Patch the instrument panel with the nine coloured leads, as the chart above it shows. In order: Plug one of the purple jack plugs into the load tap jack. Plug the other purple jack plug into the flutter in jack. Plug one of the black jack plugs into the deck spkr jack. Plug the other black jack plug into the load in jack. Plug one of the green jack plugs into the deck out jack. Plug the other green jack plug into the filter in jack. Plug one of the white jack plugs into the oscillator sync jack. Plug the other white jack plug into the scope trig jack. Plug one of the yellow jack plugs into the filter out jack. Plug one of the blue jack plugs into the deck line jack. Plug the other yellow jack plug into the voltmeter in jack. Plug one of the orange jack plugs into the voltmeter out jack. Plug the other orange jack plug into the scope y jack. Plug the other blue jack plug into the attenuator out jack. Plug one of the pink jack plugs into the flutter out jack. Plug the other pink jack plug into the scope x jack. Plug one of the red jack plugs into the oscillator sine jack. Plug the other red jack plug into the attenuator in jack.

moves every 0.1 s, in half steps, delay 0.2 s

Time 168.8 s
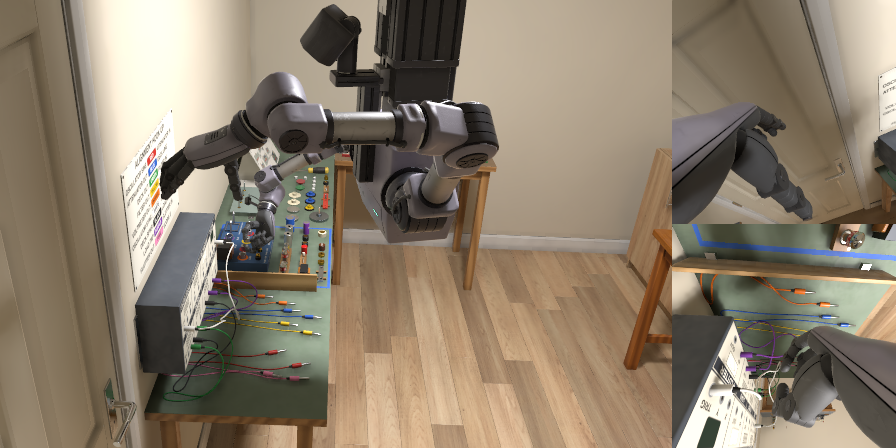C528 R440771723458503409523597493007t516531608i522562609m505544575r489540566l473538560e515687763 L447623511483598514598516508096t515512623i526395624m505394625r484394622l460398603e557595515

R555524482525442563500
R552524480523440564500
R552526478523438564500
R547524476523440562500
R544524475523438562500
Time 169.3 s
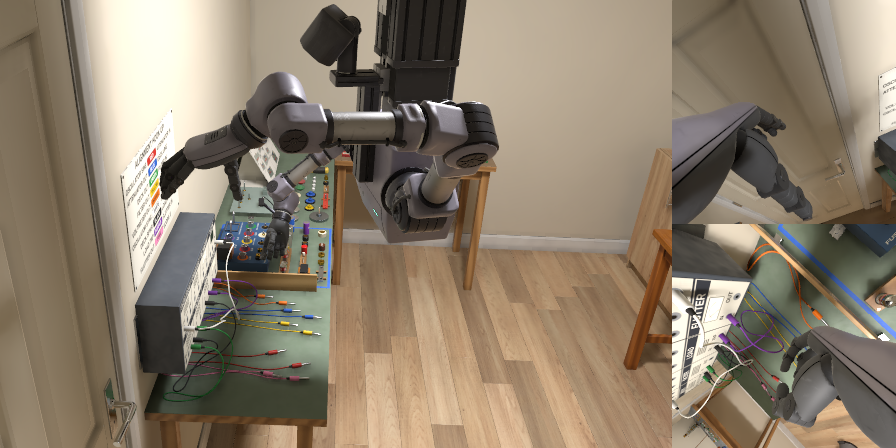C528 R458778718507513401463592510007t516531608i522562609m505544575r489540566l473538560e520688763 L447623511483598514598516508096t515512623i526395624m505394625r484394622l460398603e557595515

R542526475520438561500
R542528473520436561500
R541528471520436561500
R539530470520434559500
R540532468519434557500
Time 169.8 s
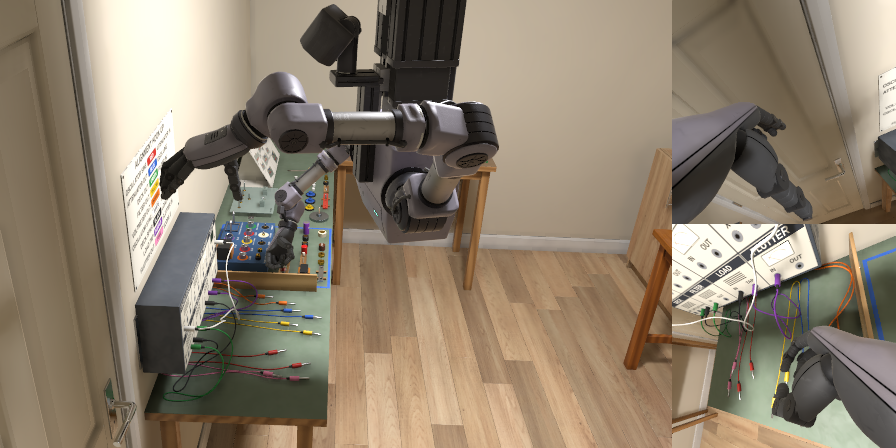C528 R471786712543546422418557489007t516531608i522562609m505544575r489540566l473538560e525691762 L447623511483598514598516508096t515512623i526395624m505394625r484394622l460398603e557595515

R539534466519434557500
R539538464519434557500
R538542462518432555500
R535548461518432555500
R529558461518434553500
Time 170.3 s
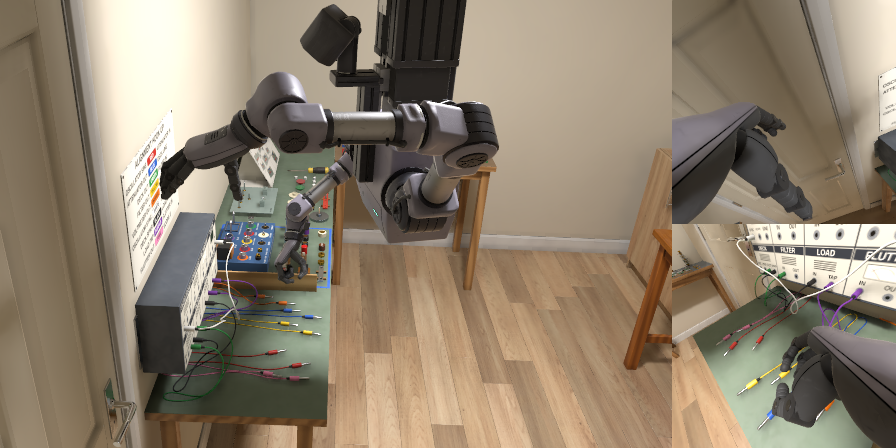C528 R482797704545581462420517443007t516531608i522562609m505544575r489540566l473538560e538702755 L447623511483598514598516508096t515512623i526395624m505394625r484394622l460398603e557595515

R516578459515440546500
R494592458513448538500
R446576478507470521500
R404550503504490507500
R396522516503498501500
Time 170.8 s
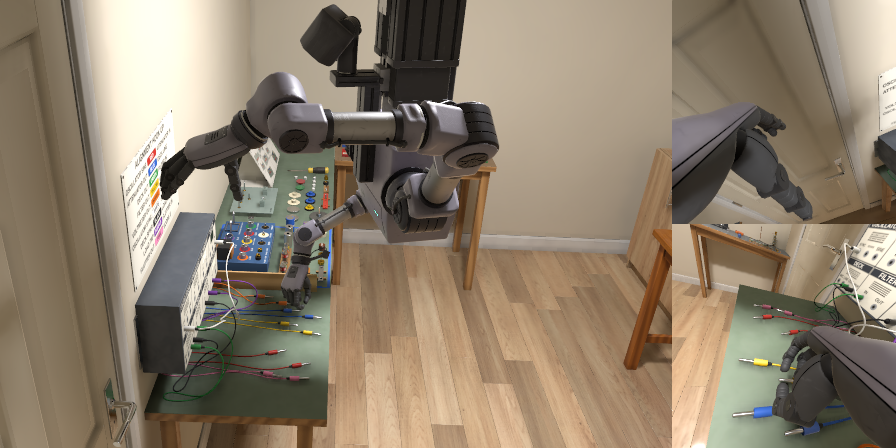C528 R484817695519598491457500410007t516531608i522562609m505544575r489540566l473538560e546726731 L447623511483598514598516508096t515512623i526395624m505394625r484394622l460398603e557595515

R422508511
R460502507
R486500503
hold
R500500500
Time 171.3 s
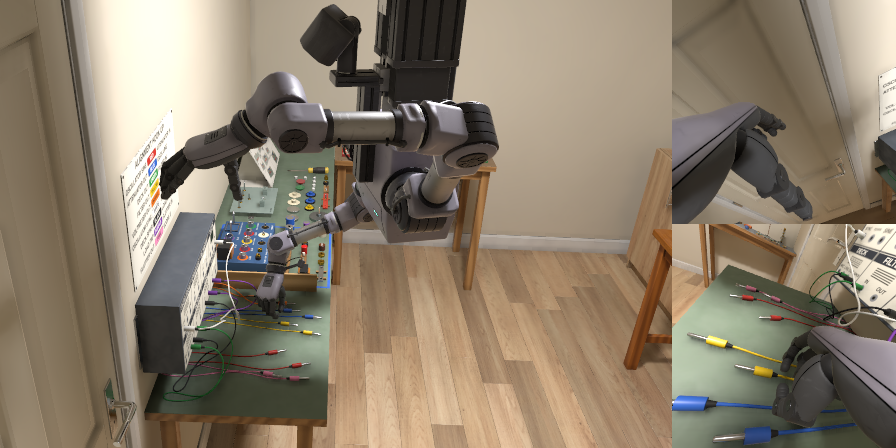C528 R465822697519598493459501409007t516531608i522562609m505544575r489540566l473538560e532733726 L447623511483598514598516508096t515512623i526395624m505394625r484394622l460398603e557595515

hold
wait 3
R503506491496498501500
R504514482492496503500
R505524477492496501500
R505528484494496500500
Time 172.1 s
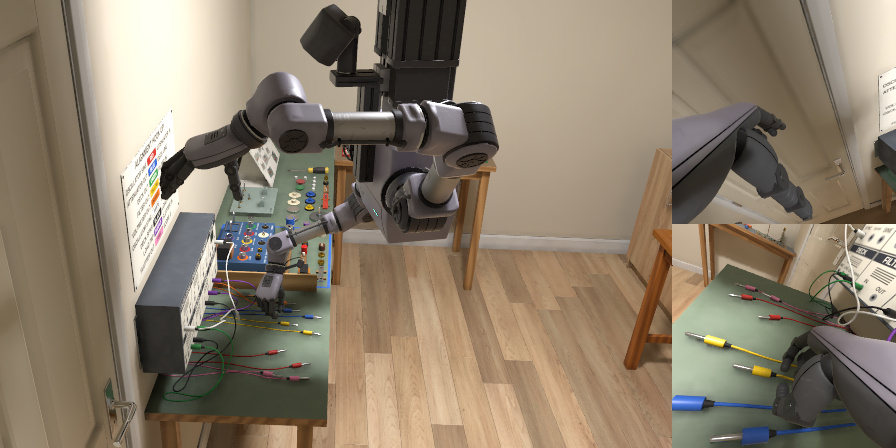C528 R465823696518598491460499409007t516531608i522562609m505544575r489540566l473538560e532734724 L447623511483598514598516508096t515512623i526395624m505394625r484394622l460398603e557595515

R503526489496498501500
R501522496
R500512500
hold
hold
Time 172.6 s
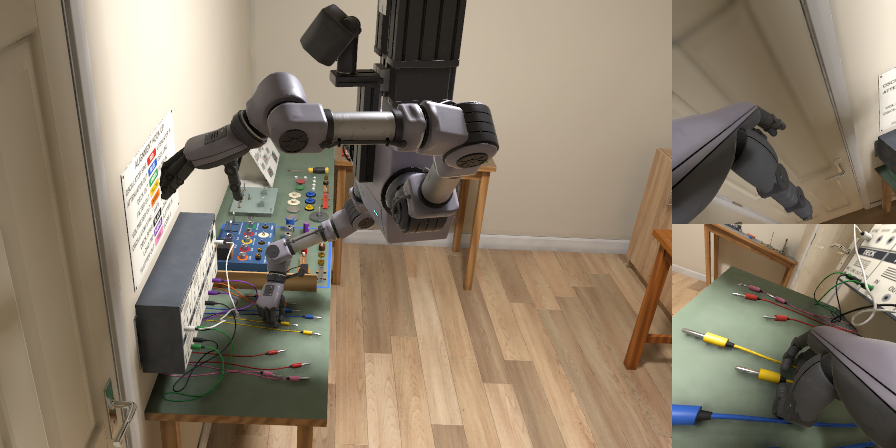C528 R466829693518598488462495408006t516531608i522562609m505544575r489540566l473538560e529736720 L447623511483598514598516508096t515512623i526395624m505394625r484394622l460398603e557595515

R500502500500502500500t499502501i500499501
Rt499505500i499496500
R500502500500504500500i499495500
Ri500495500
R501502497500504500500t500502501i500495500
Ri499495500
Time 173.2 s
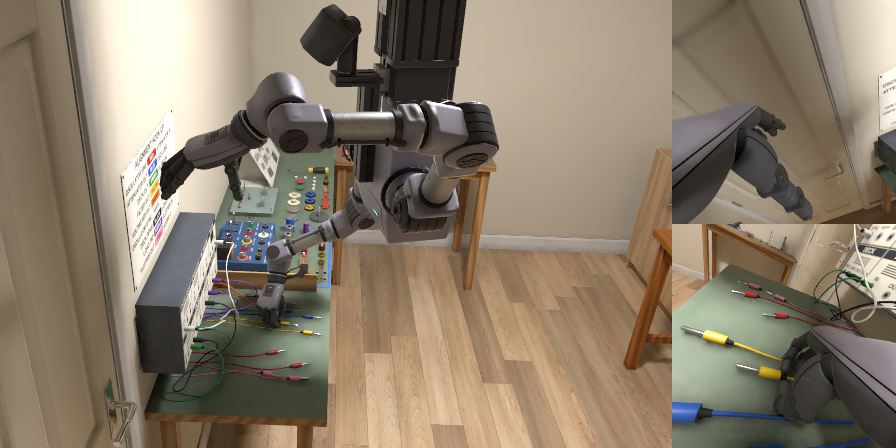C528 R466829693517598488460496409000t515536607i522558610m505544575r489540566l473538560e530736720 L447623511483598514598516508096t515512623i526395624m505394625r484394622l460398603e557595515

R501502497500504500500t500502501i499495500
R504500499t501500499i500498498m500500499
R516484497t501506497i500493495m500500497r500500498l500500498
R532466496t502511495i499489493r500500497
R561456492t501509497i499492496m500500497l500500497
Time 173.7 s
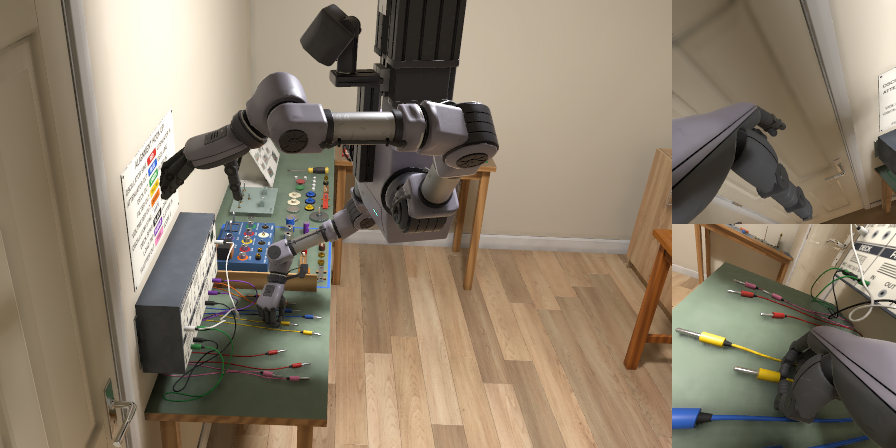C528 R466828693517598488457496410000t515536608i521553610m505544574r489540566l473538560e532735721 L447623511483598514598516508096t515512623i526395624m505394625r484394622l460398603e557595515

R580452488497502499500t501507498i499494497m500500497r500500497
R577438483496506495500t502508497i500492496m500500497r500500497l500500498
R556426483496514489500t502509496i499491495m500500497l500500498
R527430478491532473500t502510495i499490494m500500497r500500497l500500498
R508442474486548458500t502512494i499489492m500500497l500500498
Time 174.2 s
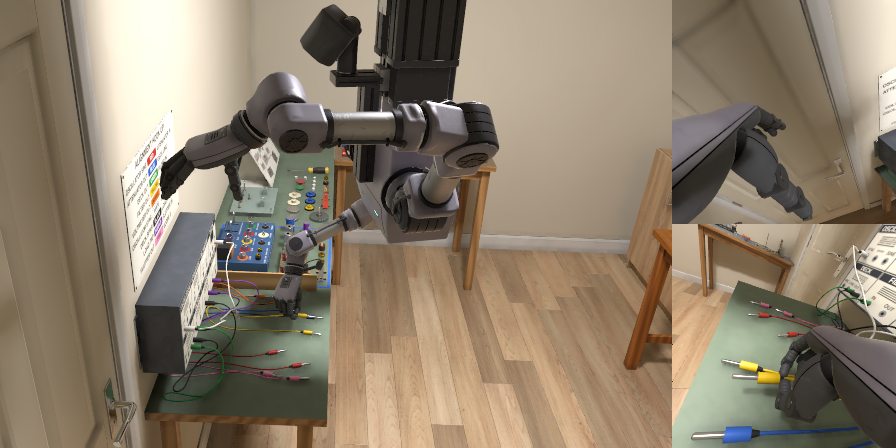C528 R482815690518597486455496411000t515538608i521552610m505544569r489540561l473538556e550724733 L447623511483598514598516508096t515512623i526395624m505394625r484394622l460398603e557595515

R495456472484556451500t503512494m500500497r500501497l500501498
R492464471483558449500i499489493m500500497l500501498
R492472471483556449500r500501498l500501498
R490476470483556449500
R488478470484556451500m500501499r500501499l500501499
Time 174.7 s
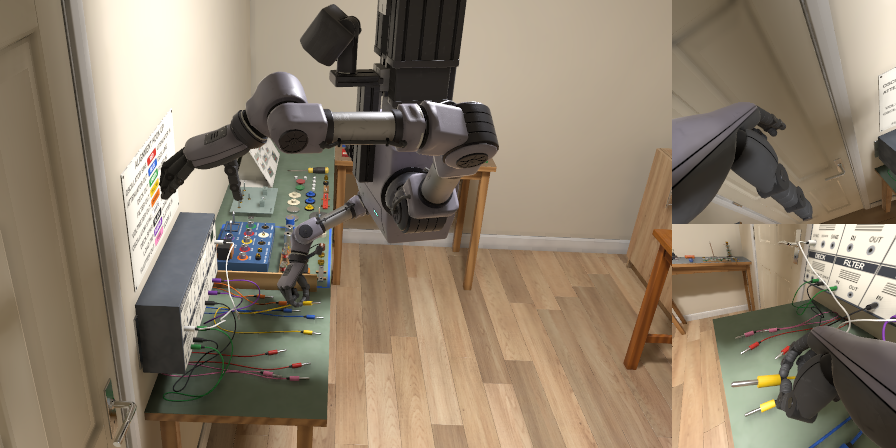C528 R484801682542582461421512440000t513538608i521552609m505544564r488541557l473539553e550720737 L447623511483598514598516508096t515512623i526395624m505394625r484394622l460398603e557595515

R487482468483556449500
R485486469482554447500
R485486469482554447500
R485488469484554446500
R485490469484554446500
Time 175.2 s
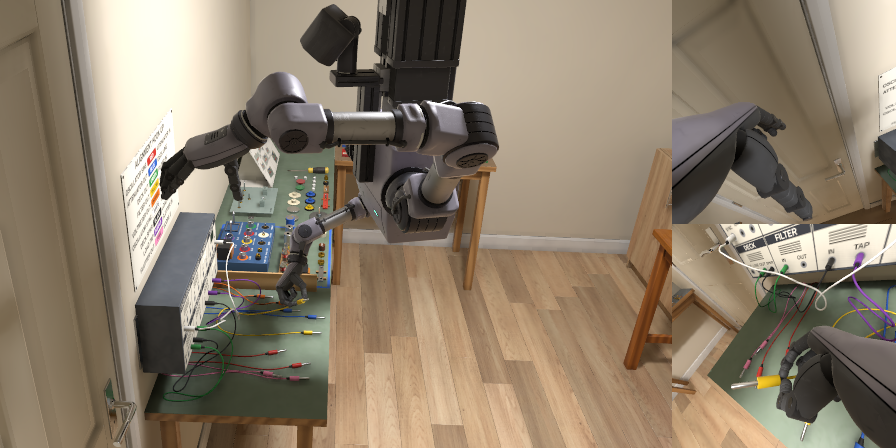C528 R481795672546551427414546478000t513538608i521552609m505545563r488542556l472540551e551723733 L447623511483598514598516508096t515512623i526395624m505394625r484394622l460398603e557595515

R484490470482552447500
R484490470482552445500
R483492468481552443500
R481492468482550445500
R479492469482550445500
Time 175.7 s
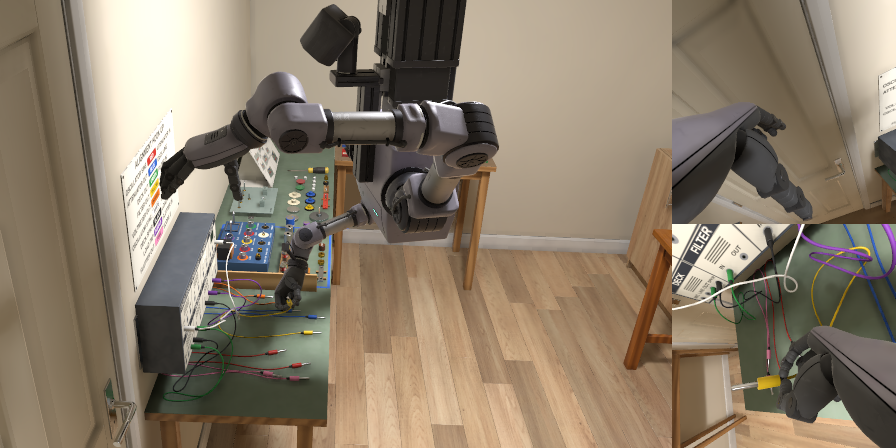C528 R476791663522520404443582504000t513538608i521552609m505545563r488542556l472540551e554727726 L447623511483598514598516508096t515512623i526395624m505394625r484394622l460398603e557595515

R477494470481550443500
R476494466480550441500t504510495i499490494r500501500l500501499
R473494465481548443500t503509496i499491495
R472494465481546443500t504510496i499490494
R465494465480548441500t503507497i499493496m500500499
